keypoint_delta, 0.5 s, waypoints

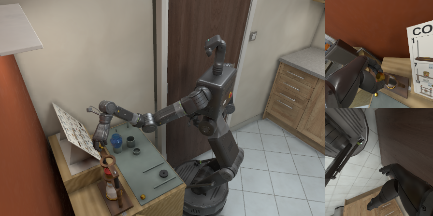R 361 1339 1554, 90 42 -8, -32 80 51, 96, tips 15 -12 123, 21 106 124, 4 106 125, -13 107 122, -28 104 102. L -332 941 922, -1 100 -1, 27 1 96, 22, tips 14 -27 124, 24 -63 125, 6 -64 125, -10 -43 56, -22 -42 51. Base. Camera 2055, 0 59 80, 100 0 0

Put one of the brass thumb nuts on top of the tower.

R500500500 L500500501516500462484501535t501487497i498508498m501504499r500500500l500500500 B500500500
